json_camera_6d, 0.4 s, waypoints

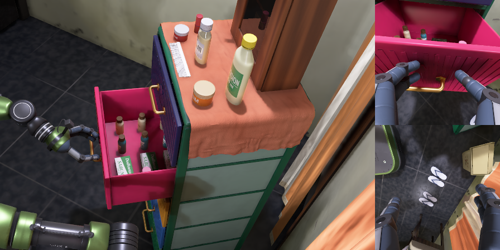R -245 404 1083, -11 62 77, 99 5 10, 126, tips 0 -75 146, 12 74 147, -12 74 147. L -304 70 1306, 79 22 58, 21 78 -59, 61, tips 0 40 146, 12 -39 147, -12 -38 146. Camera 1912, 11 -62 -77
{"right": {"position": [-0.245, 0.404, 1.083], "rotation": [-0.021, -0.780, 0.626, 0.993, 0.054, 0.101], "gripper": 0.126, "thumb": [0.000, -0.075, 0.146], "index": [0.012, 0.074, 0.147], "middle": [-0.012, 0.074, 0.147]}, "left": {"position": [-0.304, 0.070, 1.306], "rotation": [0.578, -0.590, -0.564, 0.214, 0.776, -0.593], "gripper": 0.061, "thumb": [0.000, 0.040, 0.146], "index": [0.012, -0.039, 0.147], "middle": [-0.012, -0.038, 0.146]}}

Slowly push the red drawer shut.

{"right": {"position": [-0.245, 0.404, 1.083], "rotation": [-0.021, -0.779, 0.626, 0.993, 0.054, 0.101], "gripper": 0.126, "thumb": [0.000, -0.075, 0.146], "index": [0.012, 0.074, 0.147], "middle": [-0.012, 0.074, 0.147]}, "left": {"position": [-0.247, 0.064, 1.319], "rotation": [0.579, -0.589, -0.564, 0.212, 0.777, -0.593], "gripper": 0.062, "thumb": [0.000, 0.040, 0.146], "index": [0.012, -0.040, 0.147], "middle": [-0.012, -0.039, 0.146]}}
